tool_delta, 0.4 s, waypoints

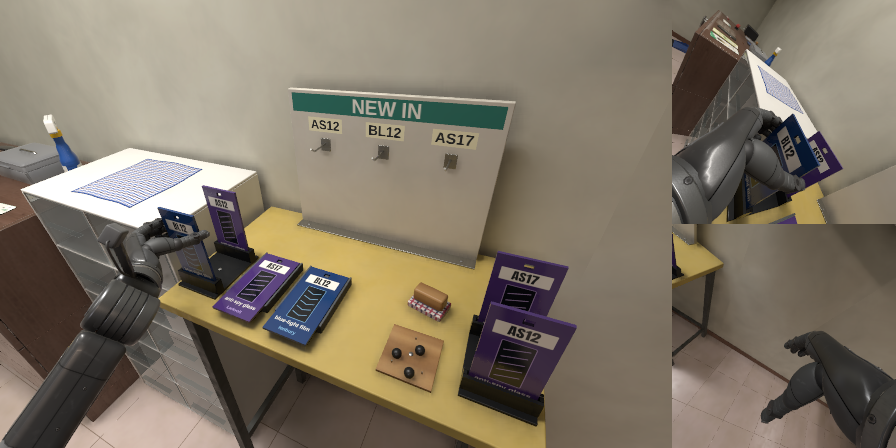R 576 244 -41, 0 100 0, 43 0 90, 96, tips 15 -12 123, 21 106 124, 4 106 125, -13 107 122, -28 104 102. L -311 349 525, 43 16 89, 90 0 -43, 84, tips 15 4 124, 21 -95 125, 4 -95 125, -13 -96 122, -28 -92 108. Base. Head 26 29. Camera 501, -2 55 83, 100 4 0

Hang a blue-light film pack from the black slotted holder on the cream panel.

R500500500 L551537516500495500485t500478501i500513501m500506500r500505501l500500500 B500500500
